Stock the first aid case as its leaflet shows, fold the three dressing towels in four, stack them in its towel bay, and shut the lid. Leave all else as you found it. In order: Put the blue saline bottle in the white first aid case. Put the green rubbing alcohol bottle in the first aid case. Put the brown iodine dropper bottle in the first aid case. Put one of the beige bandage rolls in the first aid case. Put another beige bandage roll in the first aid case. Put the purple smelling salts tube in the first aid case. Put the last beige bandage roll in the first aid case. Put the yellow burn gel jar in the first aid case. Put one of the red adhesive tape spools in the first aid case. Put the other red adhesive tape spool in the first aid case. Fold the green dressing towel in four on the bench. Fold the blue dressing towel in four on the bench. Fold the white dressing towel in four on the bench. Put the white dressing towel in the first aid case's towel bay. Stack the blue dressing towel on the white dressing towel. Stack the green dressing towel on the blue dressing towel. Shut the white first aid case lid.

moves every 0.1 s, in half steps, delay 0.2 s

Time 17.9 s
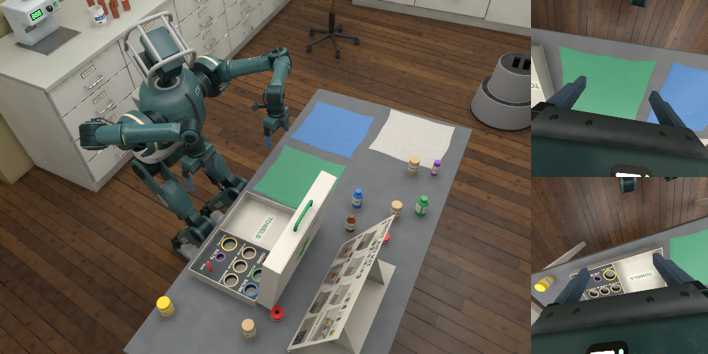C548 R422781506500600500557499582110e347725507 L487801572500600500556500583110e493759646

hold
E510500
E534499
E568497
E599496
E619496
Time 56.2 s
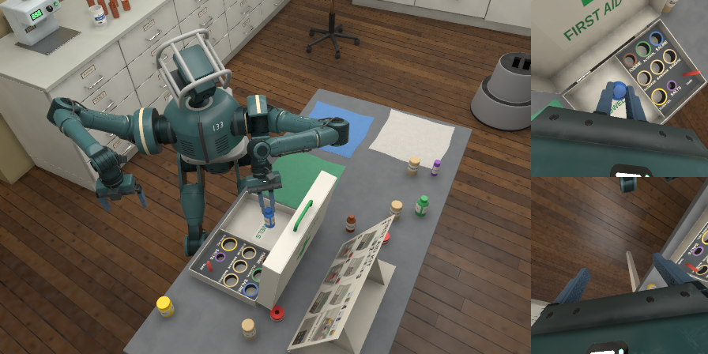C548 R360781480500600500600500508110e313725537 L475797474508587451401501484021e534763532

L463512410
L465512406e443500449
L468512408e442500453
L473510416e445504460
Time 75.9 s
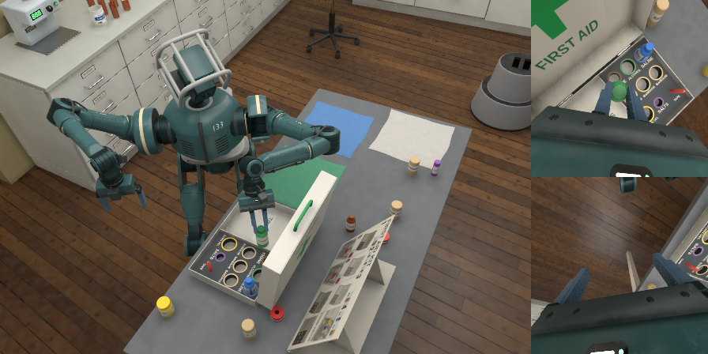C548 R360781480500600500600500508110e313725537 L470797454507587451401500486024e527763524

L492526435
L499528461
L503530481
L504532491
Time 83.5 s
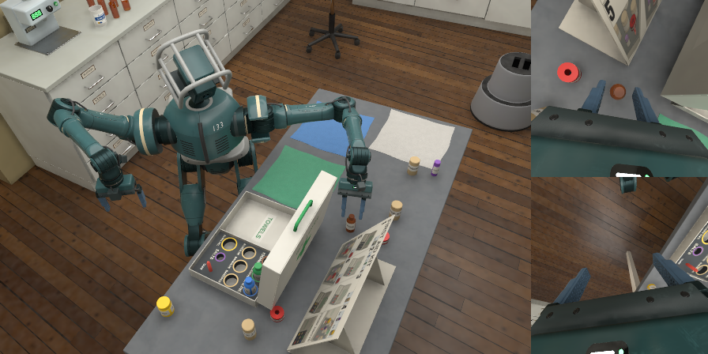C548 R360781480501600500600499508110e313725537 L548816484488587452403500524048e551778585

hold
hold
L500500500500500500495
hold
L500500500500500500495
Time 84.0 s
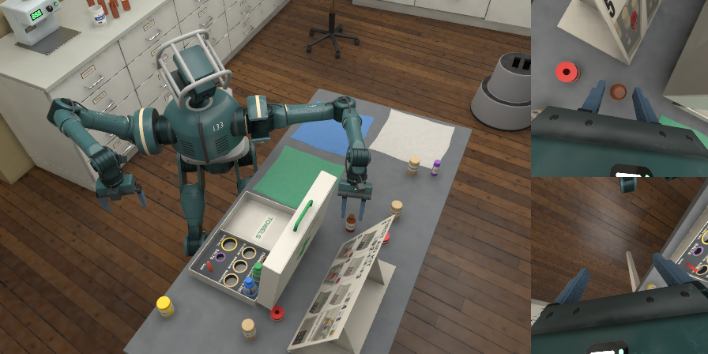C548 R360781480501600500600499508110e313725537 L548817484488587452403500524048e551779585

hold
L500500500500500500495
hold
L500500500500500500495
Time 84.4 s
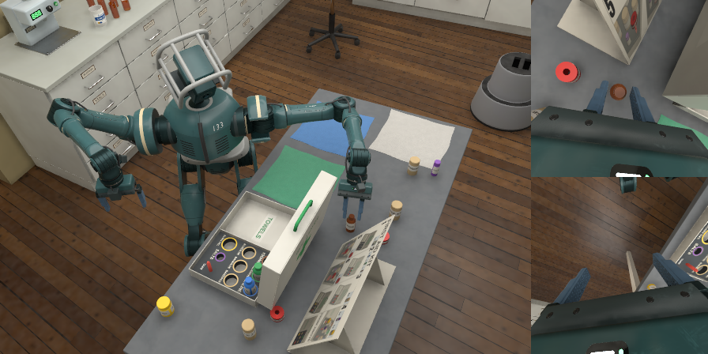C548 R360781480501600500600499508110e313725537 L548817484488587452403500524039e551779585

hold
L500500500500500500495
hold
L500500500500500500495
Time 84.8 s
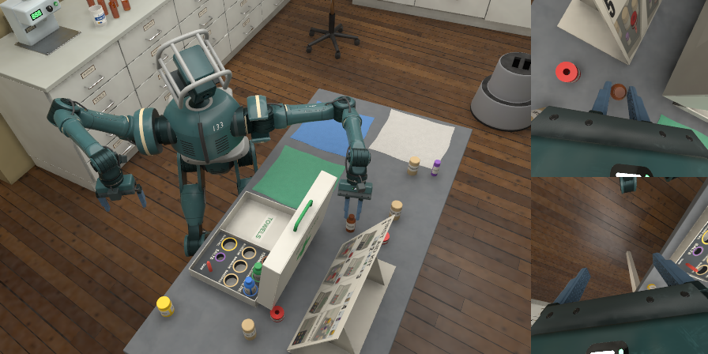C548 R360781480501600500600499508110e313725537 L548817484488587452403500524024e551779585

hold
L500500500500500500495
hold
L500500500500500500495
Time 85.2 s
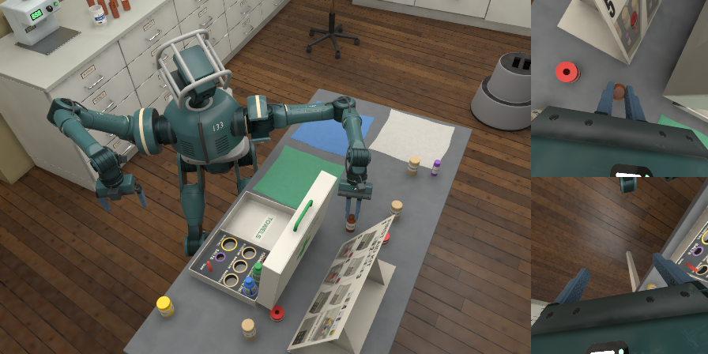C548 R360781480501600500600499508110e313725537 L548817484488587452403500524019e551779585

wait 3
L499486502
L500468504
L501450510
L500438514
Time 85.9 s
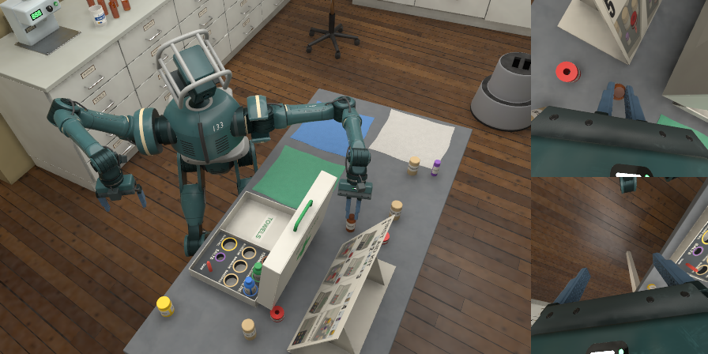C548 R360781480501600500600499508110e313725537 L548815485488587452403500524019e551778585

L496436528500496500500
L488442545500492500500
Re498500499 L479454565500486500500e494518546
L470468580500480500500
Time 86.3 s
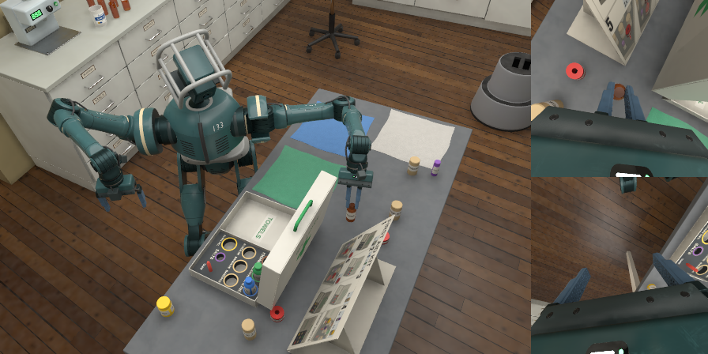C548 R360781480501600500600499508110e313725537 L548802489489587451402500522019e551778589

L456478579500478500500
L443486570502478501500
L425488550502478501500
L413492528500480500500
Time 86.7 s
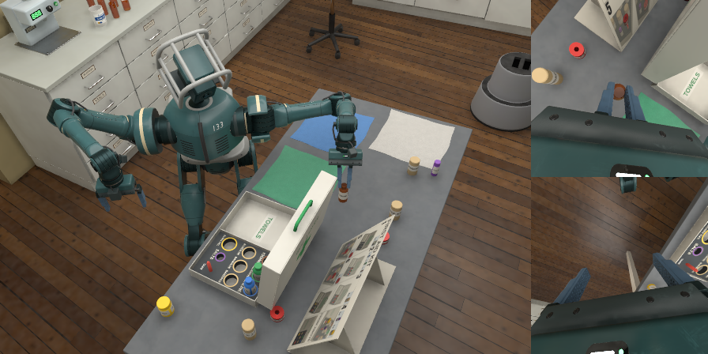C548 R360781480501600500600499508110e313725537 L541796504496586450400500509019e549782598

L406496509500480500500
L403496495502482501500
L404498479502484501500
L407500467499484502500
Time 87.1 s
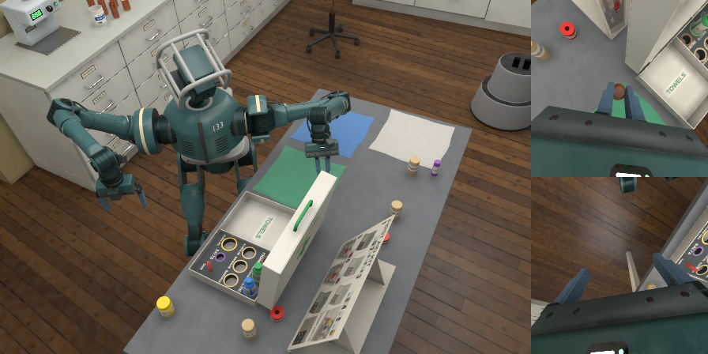C548 R360781480501600500600499508110e313725537 L523793511504586450400501493019e549782599

L414500457499488502500
L418500450499494502500e490456382
L425502440499496502500e480454387
L432502432500494500500
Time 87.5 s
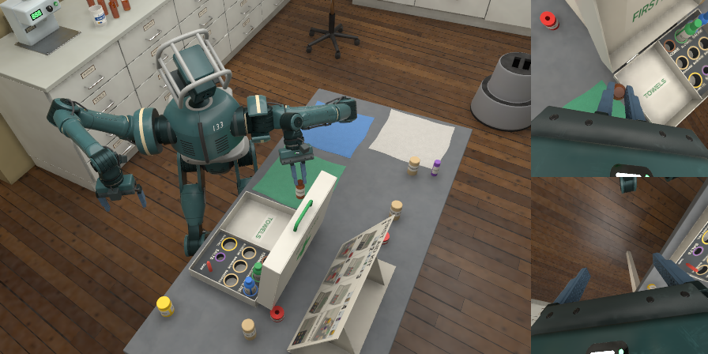C548 R360781480500600500600500508110e313725537 L501793503510587451402500481019e551771569

L436504426500494500500
L441506422499496502500
L450508418499498502500
L460510415
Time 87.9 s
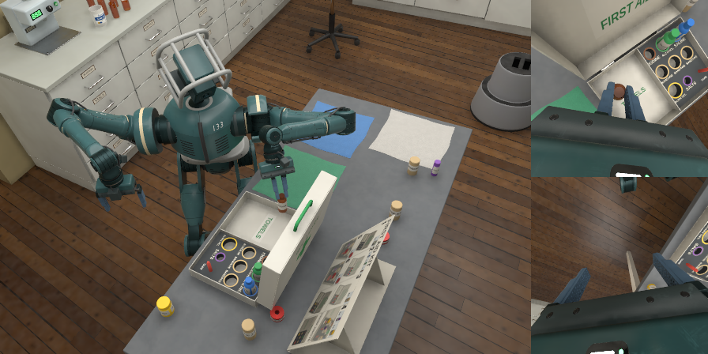C548 R360781480500600500600500508110e313725537 L488794490512587452403501477019e545765550

L469512411
L477514407
L483520408499500502500e463500455
L487526416
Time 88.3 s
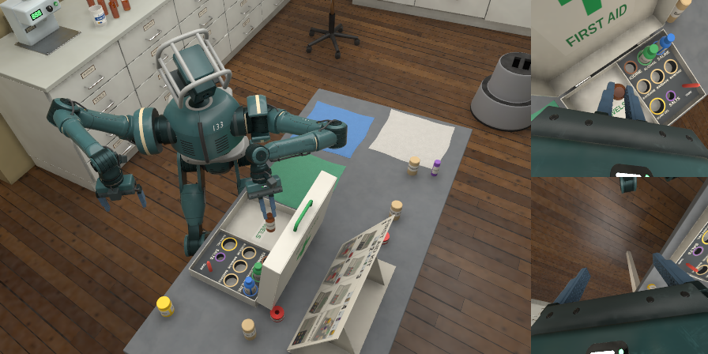C548 R360781480500600500600500508110e313725537 L477797468512587452403500476019e533764530

L493526441
L498528466
L502530482
L504530491
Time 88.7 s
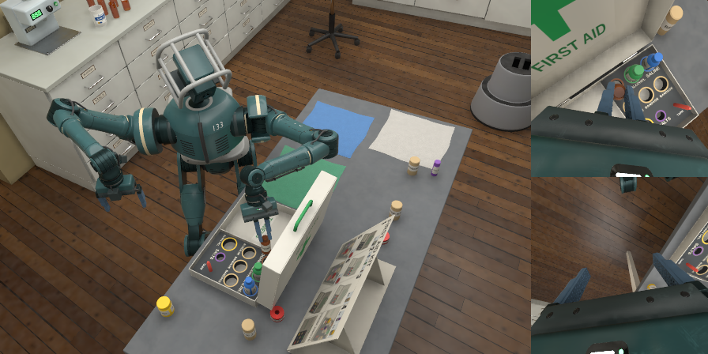C548 R360781480501600500600499508110e313725537 L475802453512587452403500475019e528765524

L503528495
L502518497
L500510500
hold
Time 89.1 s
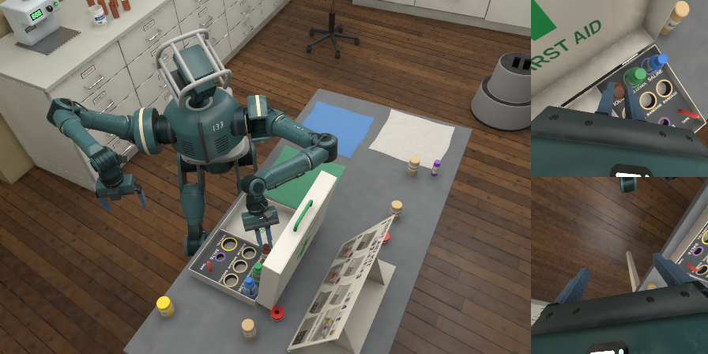C548 R360781480501600500600499508110e313725537 L475809450512587451403500476019e527768523

hold
hold
L502500501
L502504501
L502508501
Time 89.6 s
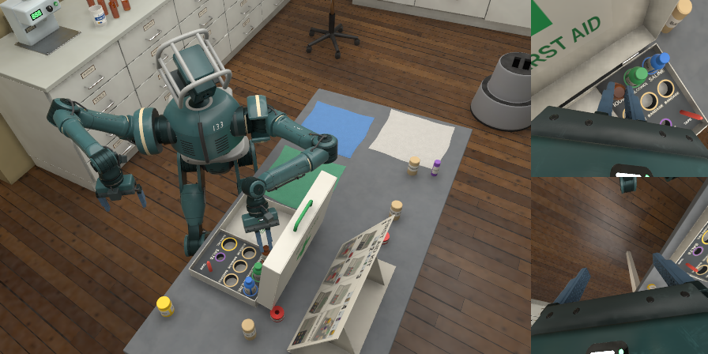C548 R360781480501600500600499508110e313725537 L475810451512587451403500476019e528768523

L502512501
L500514500
L500514500
L500512500
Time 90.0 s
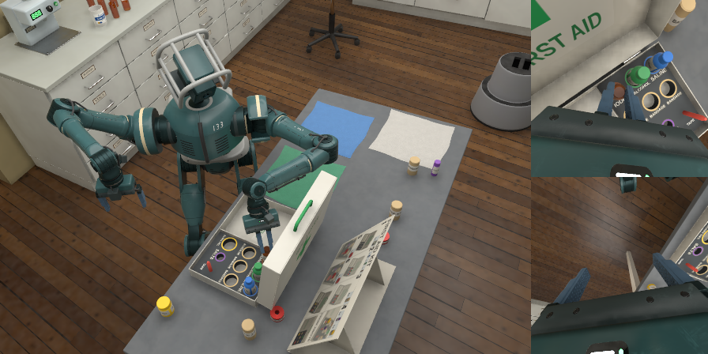C548 R360781480501600500600499508110e313725537 L475812451512587451403500476019e528769523

L500514500
L500514500
L500512500
L500508500
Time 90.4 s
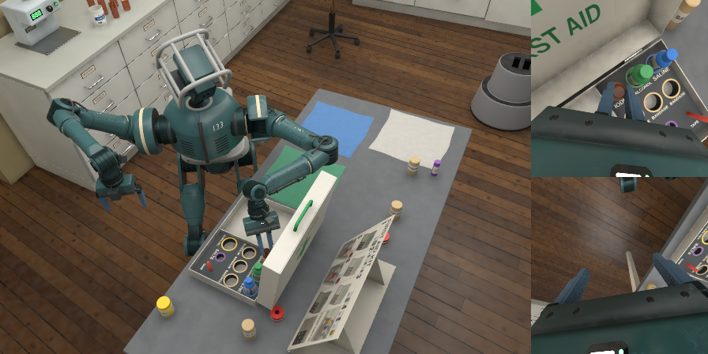C548 R360781480501600500600499508110e313725537 L475815451512587452403500476019e528771523

L500506500
L500504500
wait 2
L500504500500500500521
L500502500
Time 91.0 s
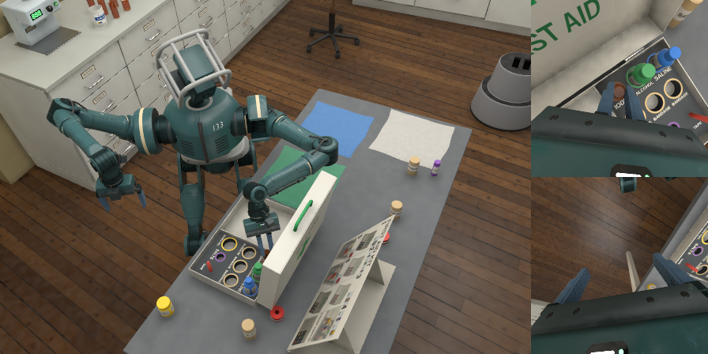C548 R360781480501600500600499508110e313725537 L475816451512586451403500476019e528771523

hold
hold
hold
hold
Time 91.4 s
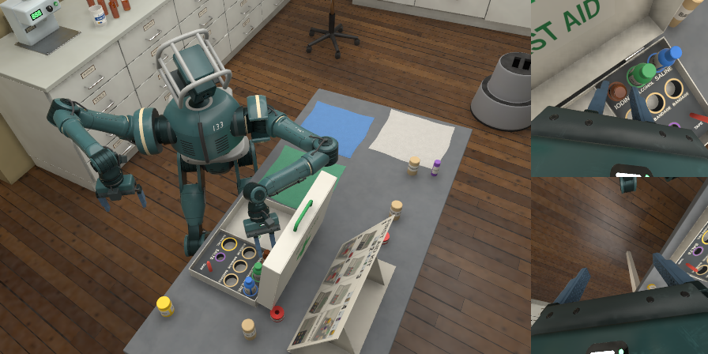C548 R360781480501600500600499508110e313725537 L475817451512587451403500476040e528772523

L499484502
L500468504
L498452511
L499442521500500500509
